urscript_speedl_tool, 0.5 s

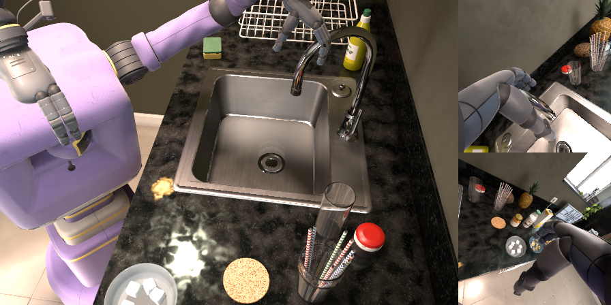R -284 416 444, 0 100 0, 60 0 -80, 83, tips 17 -11 104, 26 92 107, 7 92 107. L 150 471 703, -10 98 -19, -91 -1 41, 83, tips 17 11 104, 26 -92 106, 7 -92 106. Camera 1700, -1 75 66, 100 1 0

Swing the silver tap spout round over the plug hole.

speedl(in_tool([0.000, 0.000, 0.000, 0.00, 0.00, 0.00]), a=5) # right
rq_move(0) # right
set_thumb([0.000, 0.000, 0.000]) # right
set_index([0.000, 0.000, 0.000]) # right
set_middle([0.000, 0.000, 0.000]) # right
speedl(in_tool([-0.090, 0.075, -0.020, -0.03, 0.00, 0.17]), a=5) # left
rq_move(0) # left
set_thumb([0.000, 0.000, 0.000]) # left
set_index([0.000, 0.000, 0.000]) # left
set_middle([0.000, 0.000, 0.000]) # left
